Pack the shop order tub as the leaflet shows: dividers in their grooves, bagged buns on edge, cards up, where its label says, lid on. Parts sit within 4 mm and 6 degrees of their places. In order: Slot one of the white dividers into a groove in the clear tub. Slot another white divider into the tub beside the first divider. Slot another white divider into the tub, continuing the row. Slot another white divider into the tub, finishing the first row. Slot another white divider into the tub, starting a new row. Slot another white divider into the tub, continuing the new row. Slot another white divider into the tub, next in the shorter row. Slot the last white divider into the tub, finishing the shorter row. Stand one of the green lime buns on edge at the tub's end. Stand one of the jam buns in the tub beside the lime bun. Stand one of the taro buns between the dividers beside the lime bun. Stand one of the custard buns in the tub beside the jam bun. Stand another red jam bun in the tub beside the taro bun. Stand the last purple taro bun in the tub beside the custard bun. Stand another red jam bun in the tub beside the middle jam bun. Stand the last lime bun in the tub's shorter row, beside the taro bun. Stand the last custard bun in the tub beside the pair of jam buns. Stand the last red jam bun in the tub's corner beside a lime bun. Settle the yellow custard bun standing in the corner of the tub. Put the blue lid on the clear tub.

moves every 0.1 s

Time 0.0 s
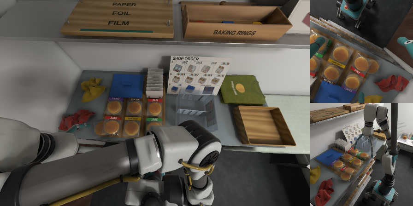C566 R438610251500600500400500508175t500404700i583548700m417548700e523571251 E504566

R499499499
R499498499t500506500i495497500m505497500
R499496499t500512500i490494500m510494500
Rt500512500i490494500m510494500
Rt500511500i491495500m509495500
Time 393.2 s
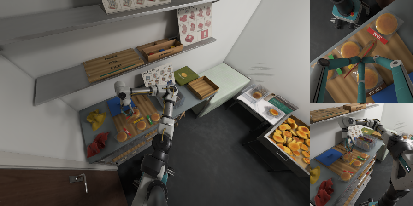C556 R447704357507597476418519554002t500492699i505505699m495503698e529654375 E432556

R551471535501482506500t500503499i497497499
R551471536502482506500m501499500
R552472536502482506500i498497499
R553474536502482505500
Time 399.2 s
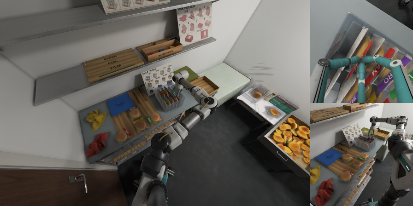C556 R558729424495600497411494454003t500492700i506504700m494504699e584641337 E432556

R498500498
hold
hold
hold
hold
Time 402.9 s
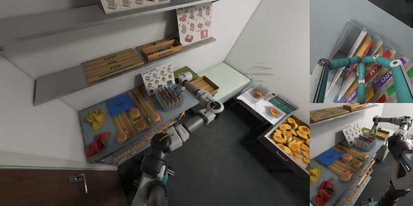C556 R560726422490599506411494454002t500492700i506504700m494504699e589640328 E432556

R497500502
R496501504
R495503504
R496504502
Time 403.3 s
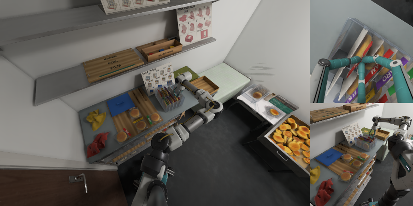C556 R559727423490599506411494454003t500492700i506504700m494504699e589640329 E432556

R497504499
R497503497
R496502497
hold
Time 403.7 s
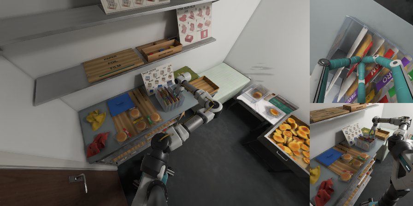C556 R558728423490599506411494454003t500492700i506504700m494504699e588641329 E432556

R497500498
hold
hold
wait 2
Rt500499500i501500500m498501501
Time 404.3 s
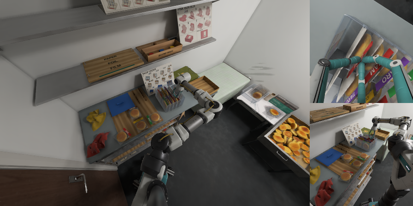C556 R558729423490599506411494454003t500492700i506504700m494504699e588641329 E432556

Rt500495500i505502500m494503501
Rt500492500i508504500m492504501
Rm494503500
hold
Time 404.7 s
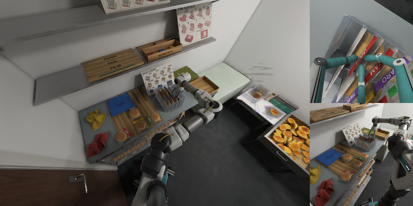C556 R558729423490599506411494454018t500484700i513508700m487508700e588641329 E432556

hold
hold
hold
hold
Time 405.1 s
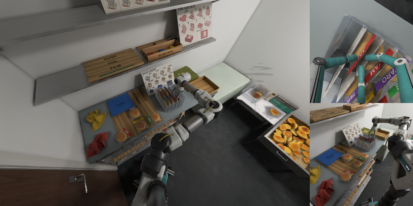C556 R558729423490599506411494454020t500484700i514508700m486508699e588641329 E432556

hold
R499497499
R499494499
R500489499
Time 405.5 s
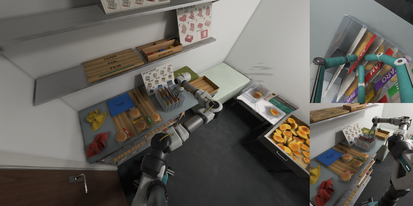C556 R558728423490599506411494454020t500484700i514508700m486508699e588641329 E432556

R500485499
R500482498
R500481498
R499485498
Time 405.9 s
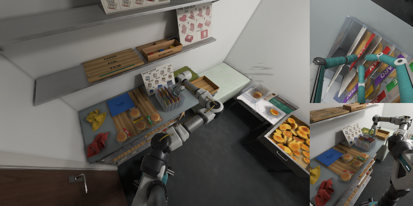C556 R558723423490599506411494454020t500484700i514508700m486508699e589639329 E432556

hold
hold
hold
hold
R501502499497501498500
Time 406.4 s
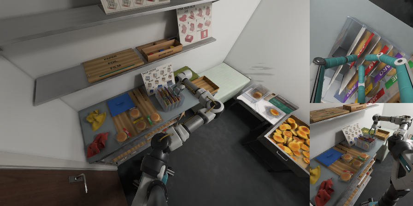C556 R558721423490599506411494454020t500484700i514508700m486508699e589639328 E432556

R502505498494502497500
R503510498493503496500
R502514498493503496500
R501518498
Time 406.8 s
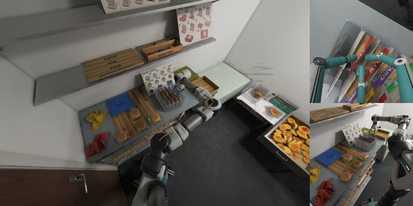C556 R559724422494600499410494457020t500484700i514508700m486508699e586638333 E432556

R500519498e493509513
R499514498499500499500e496510508
hold
hold
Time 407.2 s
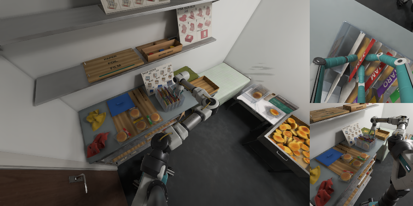C556 R560730422495600496410494458020t500484700i514508700m486508699e585640334 E432556

R499499499
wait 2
Rt500506500i495497500m504497500
hold
Rt500506500i495497500m504498500
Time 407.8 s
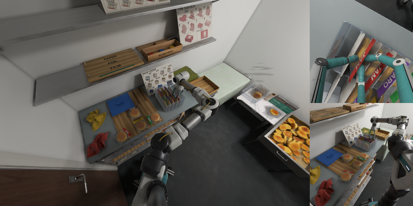C556 R560730422495600496410494458014t500487700i512507700m488507699e585640335 E432556

Rt500502499i498499499
Rt500504499i496497499m504498499
hold
Rt500503499i497498499
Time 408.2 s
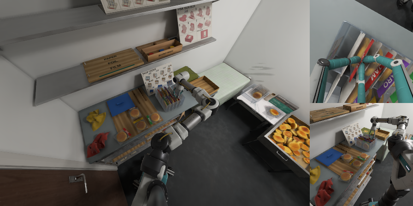C556 R560730422495600496410494458004t500492699i507504699m492505699e585640334 E432556

Rt500503499i497498499m502498499
hold
hold
R499497499
R499495499
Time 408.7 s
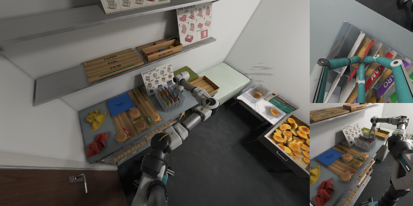C556 R560730422495600496410494458003t500492699i506505699m493505699e585640334 E432556

R499492499
R499490500500499500500
R498490501
R498491502500498500500
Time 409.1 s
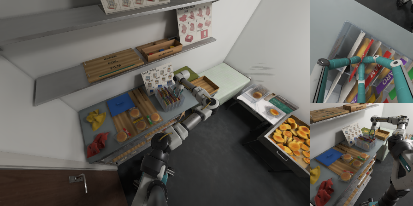C556 R560727422495600496410494457003t500492699i506505699m493504699e585640335 E432556

R498493503
R498495503500498500500
R498497502
hold
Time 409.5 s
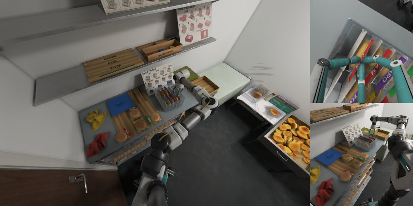C556 R559726423495600496411494455003t500492699i506505699m493504699e584640336 E432556

hold
hold
hold
hold
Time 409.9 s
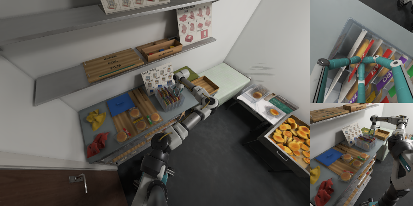C556 R559726423495600496411494455003t500492699i505505699m493504699e584640336 E432556

hold
hold
R500501498
R501504498501501500500
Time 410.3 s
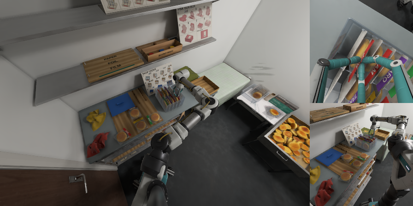C556 R559726423495600496411494455003t500492699i505505699m493504699e584640336 E432556

R501506498
R499505498
R497504498500500500500
R496504497
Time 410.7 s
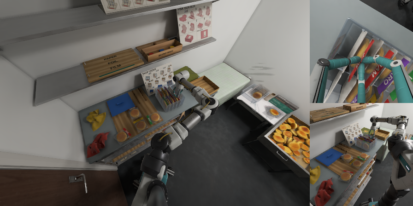C556 R559729423495600497411494456003t500492699i505505699m493504699e584640335 E432556

hold
R497501497
hold
hold
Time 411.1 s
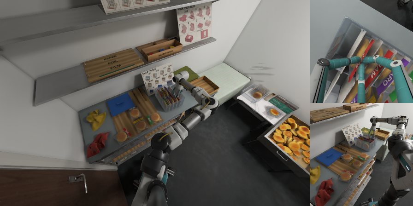C556 R559730422495600496411494456003t500492699i505505699m493504699e584640335 E432556

R499499499
hold
hold
hold
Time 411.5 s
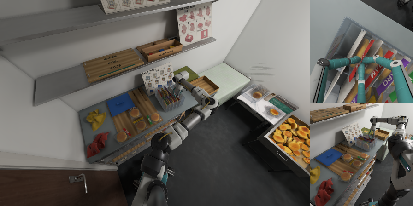C556 R559730423495600496411494456003t500492699i505505699m493504699e584640335 E432556

hold
hold
hold
Rt500499500i503500500m498500500
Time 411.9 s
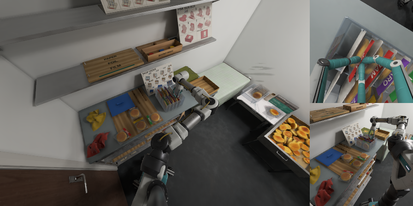C556 R559730423495600496411494456003t500491699i505505699m493505699e584640335 E432556

Rt500494500i507502501m495502501
Rt500493500i509503501m493503501
Rt500494500
Ri503502500m497502500
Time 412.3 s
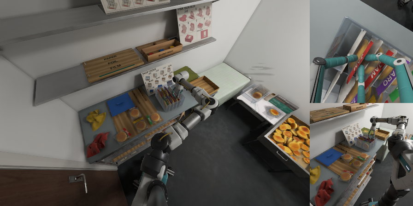C556 R559730423495600496411494456019t500484699i514508700m486508700e584640335 E432556

hold
hold
hold
hold
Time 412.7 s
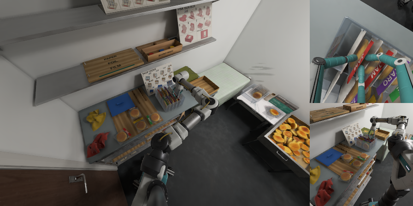C556 R559730423495600496411494456020t500483699i514508700m486508699e584640335 E432556

R499498499
R499496499
R499493499
R499488499
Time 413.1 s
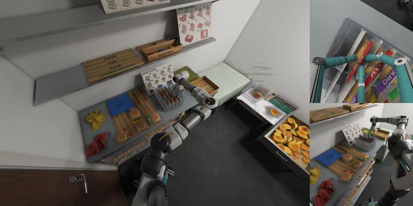C556 R559729423495600497411494456020t500483699i514508700m486508699e584640335 E432556

R500484499
R500481499
R500482499
R499487499
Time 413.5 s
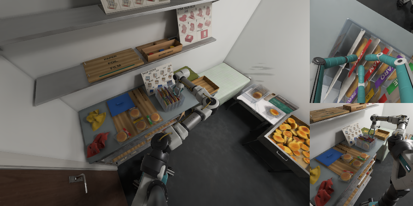C556 R559723423495600497411494456020t500483699i514508700m486508699e585639335 E432556

R499493499
hold
hold
R498506501
R497513503500501500500
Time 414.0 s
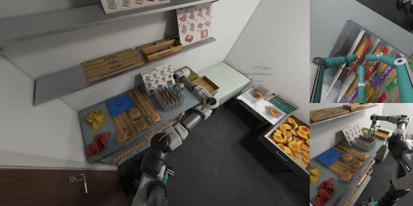C556 R559723423495600496411494456020t500483699i514508700m486508699e584638335 E432556

R497520503
R498520501
R498514499
R499506498
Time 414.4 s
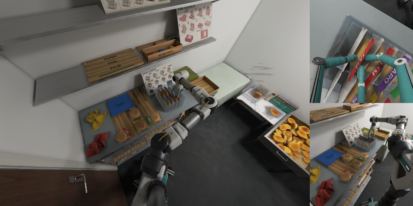C556 R558729424495600496410494456020t500483699i514508700m486508699e584640336 E432556

hold
hold
hold
Rt500503500i497498500m502499500
Rt500505500i495497500m504498500
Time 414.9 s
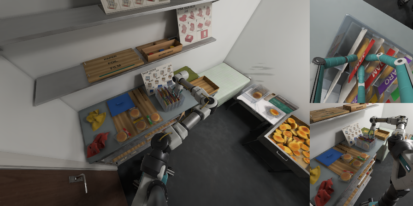C556 R558730424495600496410494456020t500483699i514508700m486508699e584640336 E432556

Rt500505500m504498500
Rt500505500i496498500m504498500
Rt500502499i498499499m502499499
Rt500503499i496497499m503498499
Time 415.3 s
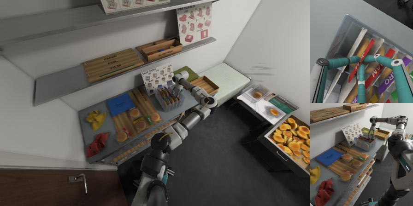C556 R558730424495600496410494456007t500490699i508505699m491505699e584640336 E432556

Rt500501500i499499500m500499500
Rt500503500i497498499m502498500
hold
Ri497498499m503499499
Ri497498499m502499499
hold
Rt500503499
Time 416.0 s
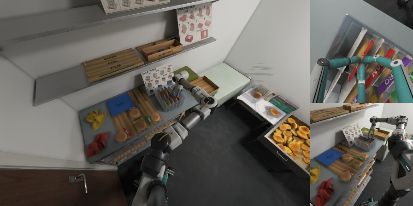C556 R558730424495600496410494456004t500491699i506505699m493505699e584640336 E432556

R499496499
R499494499
R500491499
R501489498500499500500
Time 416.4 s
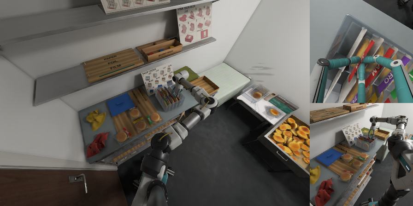C556 R558729424495600497410494456004t500492699i506505699m493505699e584640336 E432556

R501490498
R501492497
R501495498500499500500
R501496498
